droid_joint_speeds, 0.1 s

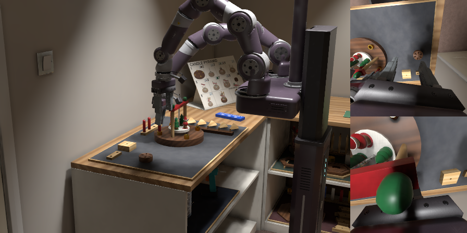R joints -27 53 30 57 -8 31 33, 540 31 107, 17 0 -98, -1 100 0, 13. L joints 5 18 28 103 0 31 -20, 420 220 230, 0 0 -100, 26 97 0, 57. Torso joints 769. Base. Camera -410 1840 728, 42 -87 -28, -90 -43 0

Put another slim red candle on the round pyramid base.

[0.00, 0.03, -0.02, -0.02, 0.01, 0.04, -0.01, 0.75, 0.00, 0.00, 0.00, 0.00, 0.00, 0.00, 0.00, 0.39, 0.000, 0.000, 0.000, 0.00]
